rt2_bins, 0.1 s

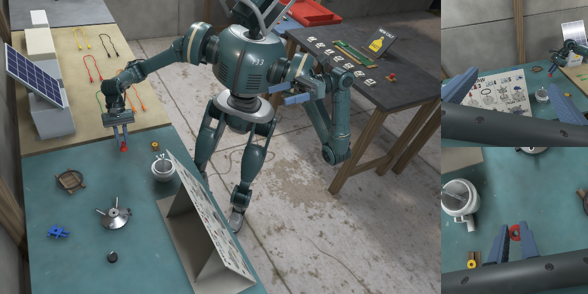R 480 -307 126, 33 36 -87, 75 -67 1, 17. L 351 198 466, 64 -74 -21, -76 -56 -33, 110. Base. Camera 1155 281 983, -69 -20 -70, -39 91 12

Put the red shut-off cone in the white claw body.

0 125 142 138 130 127 132 232 128 128 128 128 128 128 0 128 128 128
